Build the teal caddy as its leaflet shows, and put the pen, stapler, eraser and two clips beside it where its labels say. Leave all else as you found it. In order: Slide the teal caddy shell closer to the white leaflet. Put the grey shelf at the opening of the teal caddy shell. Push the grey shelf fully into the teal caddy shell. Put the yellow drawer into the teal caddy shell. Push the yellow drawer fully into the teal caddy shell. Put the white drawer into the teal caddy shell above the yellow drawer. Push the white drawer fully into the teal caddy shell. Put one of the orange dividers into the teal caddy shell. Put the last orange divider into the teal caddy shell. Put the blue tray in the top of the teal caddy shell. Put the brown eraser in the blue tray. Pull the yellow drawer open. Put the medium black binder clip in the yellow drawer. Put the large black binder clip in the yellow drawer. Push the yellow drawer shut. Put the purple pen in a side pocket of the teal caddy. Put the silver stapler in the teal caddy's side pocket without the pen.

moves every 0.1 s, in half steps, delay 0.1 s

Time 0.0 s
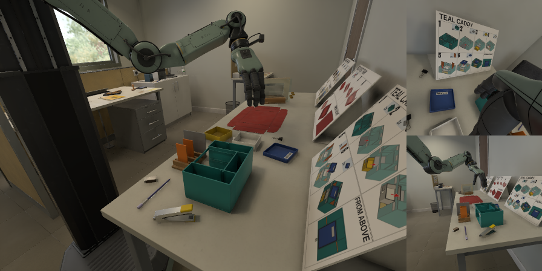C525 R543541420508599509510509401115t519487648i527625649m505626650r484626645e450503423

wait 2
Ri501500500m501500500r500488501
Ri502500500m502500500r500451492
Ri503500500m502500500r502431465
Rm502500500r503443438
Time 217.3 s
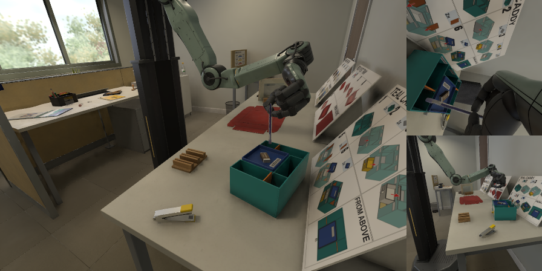C525 R543545375418553478526500403000t523543629i525564631m508553580r486550571e511529464

R500510500
R500508500
R500508502
R500508502
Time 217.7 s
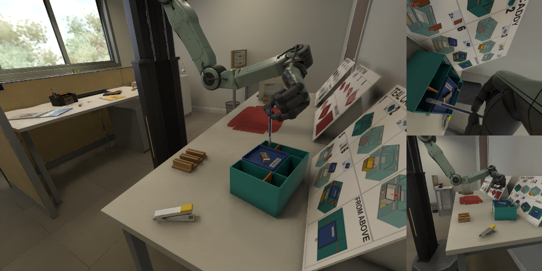C525 R543547375418554478526500403000t523543629i525564631m508553580r486550571e511529465

R500504500
hold
hold
R500520500
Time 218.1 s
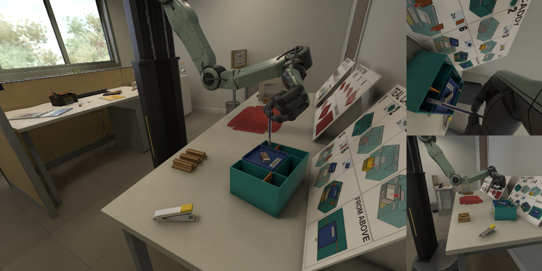C525 R543548375418553478526500403000t523543629i525564631m508553580r486550571e511529465

R500542500
R500548502
R499544504
R497540505
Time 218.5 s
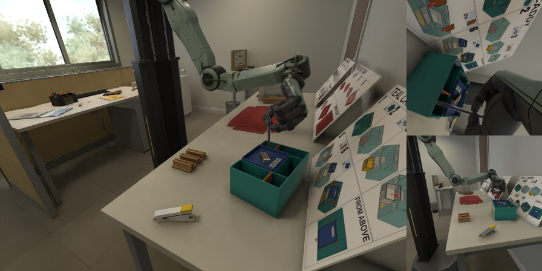C525 R543559376418553478526500403000t523543629i525564631m508553580r486550571e510530466

R496532507
R496526507
R497522505
R497520503
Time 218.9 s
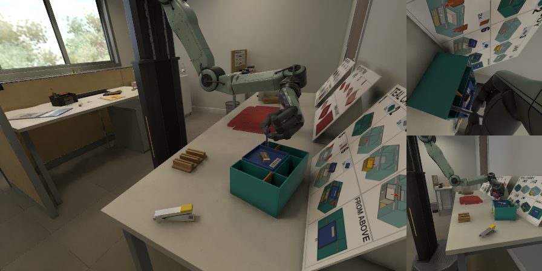C525 R543564377418553478526500403000t523543629i525564631m508553580r486550571e508531467

R500516502
R500508500
hold
hold
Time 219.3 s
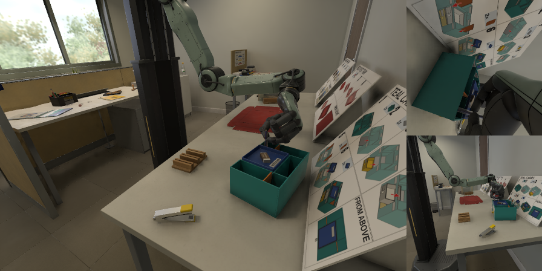C525 R542566377418554478526500403000t523543629i525564631m508553580r486550571e508531467

R500500500t500502499i500499499
Rt501500500i500499500
Rt500499500i500501500
hold
Rt500498500i500502500
